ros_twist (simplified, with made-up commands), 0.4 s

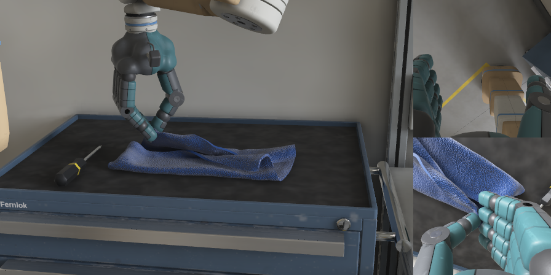R 385 -558 74, 1 -2 -100, 31 95 -1, 0, tips 0 -16 180, 43 5 183, 14 5 183, -14 5 183, -43 5 183. L 652 242 98, 0 0 -100, 0 -100 0, 156, tips 0 97 180, 43 -93 183, 14 -93 183, -14 -93 183, -43 -93 183. Camera -586 -41 407, 79 -53 -32, -57 -82 -3

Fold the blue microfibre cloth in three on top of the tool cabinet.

right_twist: {linear: {x: 0.049, y: -0.057, z: -0.007}, angular: {x: 0.03, y: 0.01, z: 0.12}}
right_gripper: {position: 0.000}
right_thumb: {thumb_x: 0.000, thumb_y: 0.000, thumb_z: 0.000}
right_index: {index_x: 0.000, index_y: 0.000, index_z: 0.000}
right_middle: {middle_x: 0.000, middle_y: 0.000, middle_z: 0.000}
right_ring: {ring_x: 0.000, ring_y: 0.000, ring_z: 0.000}
right_little: {little_x: 0.000, little_y: 0.000, little_z: 0.000}
left_twist: {linear: {x: 0.000, y: 0.000, z: 0.000}, angular: {x: 0.00, y: 0.00, z: 0.00}}
left_gripper: {position: 0.156}
left_thumb: {thumb_x: 0.000, thumb_y: 0.000, thumb_z: 0.000}
left_index: {index_x: 0.000, index_y: 0.000, index_z: 0.000}
left_middle: {middle_x: 0.000, middle_y: 0.000, middle_z: 0.000}
left_ring: {ring_x: 0.000, ring_y: 0.000, ring_z: 0.000}
left_little: {little_x: 0.000, little_y: 0.000, little_z: 0.000}
